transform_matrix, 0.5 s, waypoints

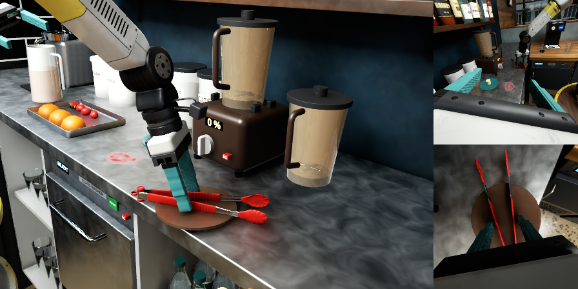R 527 -424 959, 18 -25 -95, -83 -56 0, 58. L 475 171 1219, 29 -92 -24, -92 -21 -32, 110. Camera 75 -927 1343, 67 64 -37, 70 -71 4
right matrix: 0.535 -0.827 0.175 0.527 -0.787 -0.563 -0.253 -0.424 0.308 -0.003 -0.951 0.959; gripper: 0.058
left matrix: -0.249 -0.924 0.292 0.475 -0.319 -0.206 -0.925 0.171 0.914 -0.323 -0.244 1.219; gripper: 0.110

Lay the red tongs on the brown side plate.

right matrix: 0.533 -0.827 0.176 0.527 -0.787 -0.562 -0.254 -0.424 0.309 -0.003 -0.951 0.959; gripper: 0.080
